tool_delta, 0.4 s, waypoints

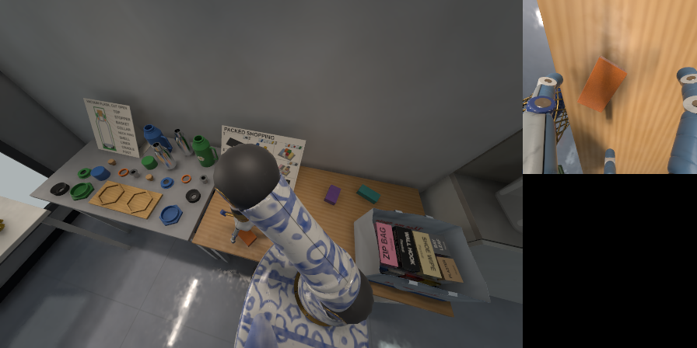R -63 773 242, 1 100 0, 70 -1 71, 142, tips 0 -81 147, 87 50 136, -87 50 136. Base. Camera 848, 0 83 56, 100 0 0

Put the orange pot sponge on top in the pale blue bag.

R501496500500500498500t500500500i500499500m500500500 B500500500
